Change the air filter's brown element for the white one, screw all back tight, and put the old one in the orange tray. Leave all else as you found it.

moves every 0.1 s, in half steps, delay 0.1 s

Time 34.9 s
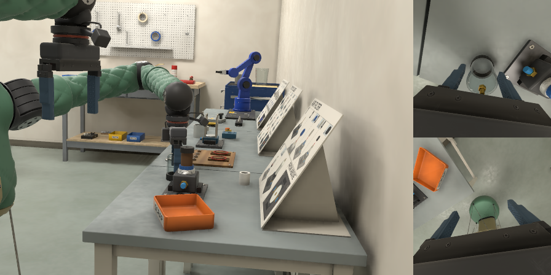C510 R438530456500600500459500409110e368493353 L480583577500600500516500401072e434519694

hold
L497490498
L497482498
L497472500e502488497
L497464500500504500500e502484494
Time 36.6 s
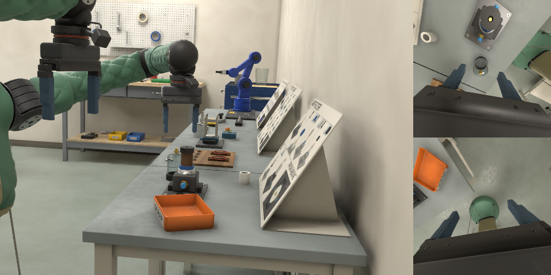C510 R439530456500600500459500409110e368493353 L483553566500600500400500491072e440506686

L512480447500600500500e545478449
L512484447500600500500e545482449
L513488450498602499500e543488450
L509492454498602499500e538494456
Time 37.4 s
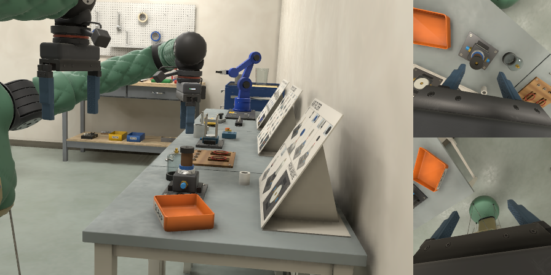C510 R438530456500600500459500409110e368493353 L489549546499600500487500599072e456500668

L501510486500592500500e522516481
L499510492500584500500e518520486
L498508496498566499500e512520494
L498504499498544499500e508512496
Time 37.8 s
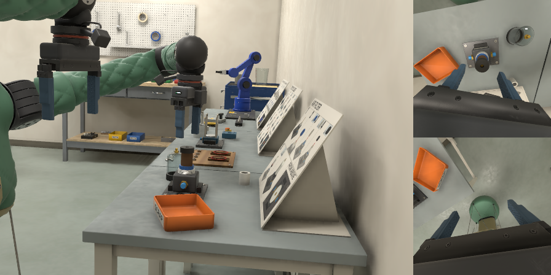C510 R438530456500600500459500409110e368493353 L489552543500600500551500586072e460503665

L498500499500524500500
hold
hold
hold
L497512500500496500491
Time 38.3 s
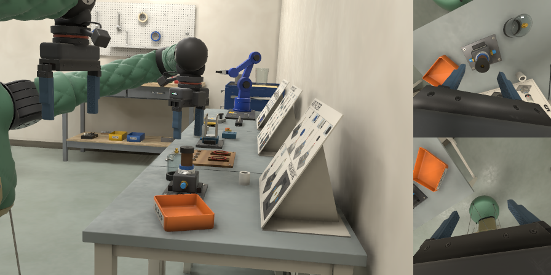C510 R438530456500600500459500409110e368493353 L489553543500600500563500577072e460504665

L497526500500494500481
L497534500500492500500
L497534500501492498490
L497526500501492498500
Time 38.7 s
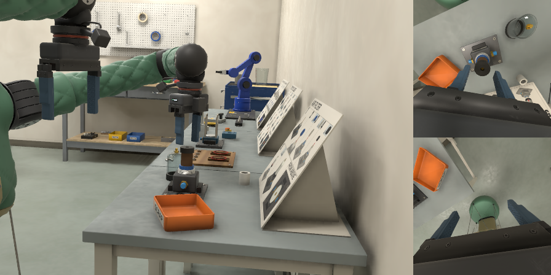C510 R438530456500600500459500409110e368493353 L489558543500600500560500580053e461507666

L497514500500492500500
L498506499
hold
hold
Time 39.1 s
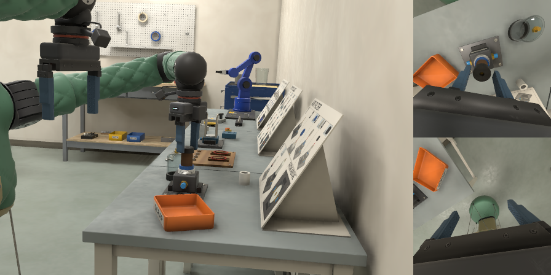C510 R438530456500600500459500409110e368493353 L489562543500600500556500583049e461508666

L497496500500500500460
L497496500500500500460
L497496500500500500460
L498496499500500500460
L498498499500500500490
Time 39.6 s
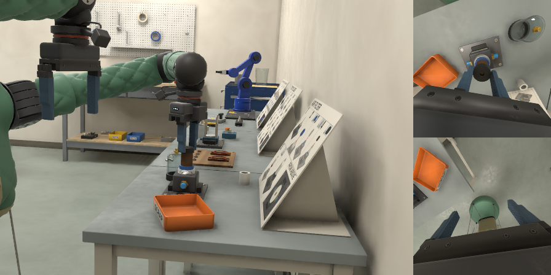C510 R438530456500600500459500409110e368493353 L489562543500600500556500583037e461508666

L498498499500500500490
L498498499500500500490
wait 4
L498498499500490500500
L498498499500476500500e504496495
L498496499498456499500
